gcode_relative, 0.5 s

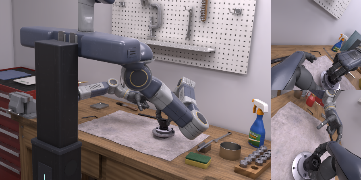R 486 -100 83, -1 0 -100, 27 96 -1, 42, tips 16 18 125, 24 75 125, 6 75 125, -10 43 56, -22 41 51. L 524 20 118, -27 -84 -47, -95 30 0, 93, tips 15 7 124, 24 -101 125, 7 -101 125, -10 -40 66, -22 -39 59. Base. Camera -932 -956 677, 78 57 -26, 60 -80 4

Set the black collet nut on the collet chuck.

T1 G91 G1 X-2.0 Y-0.9 Z0.0 A0.1 B0.3 C-60.7 S26.9
T1 M100 (thumb) -1.4 -4.3 1.1
T1 M100 (index) -0.1 1.0 1.0
T1 M100 (middle) 0.1 2.3 1.5
